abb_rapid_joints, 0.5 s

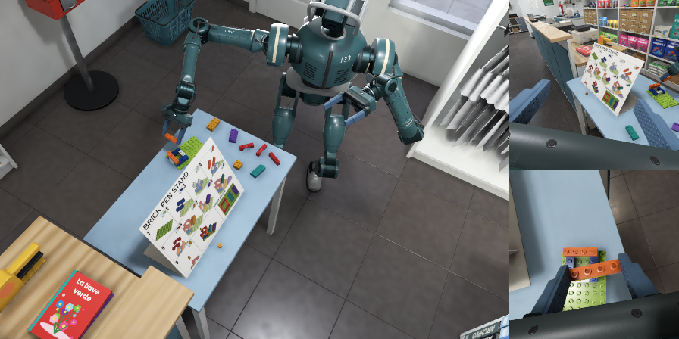R joints 50 96 -58 101 -107 56 38, 442 -577 114, 48 -23 -85, -43 -90 1, 62. L joints 62 28 -26 129 -122 74 7, 446 32 402, 63 -75 -20, -77 -56 -31, 110. Torso joints 320. Base. Camera 1392 -167 1447, -54 -4 -84, -15 99 5
T_ROB_R: MoveAbsJ [50.0,95.9,-57.8,100.7,-107.5,55.5,38.4], vmax, fine, tool0;
T_ROB_R: g_MoveTo 62.4;
T_ROB_L: MoveAbsJ [62.3,27.7,-26.3,129.1,-121.9,74.3,6.5], vmax, fine, tool0;
T_ROB_L: g_MoveTo 110.0;
Set_torso [319.6];
Set_base [0.0,0.0,0.0];

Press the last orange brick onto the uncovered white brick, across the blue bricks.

T_ROB_R: MoveAbsJ [45.4,89.7,-61.6,108.0,-132.6,57.4,71.5], vmax, fine, tool0;
T_ROB_R: g_MoveTo 54.4;
T_ROB_L: MoveAbsJ [62.3,27.8,-26.2,129.2,-121.9,74.3,6.5], vmax, fine, tool0;
Set_base [-0.1,-0.2,0.0];
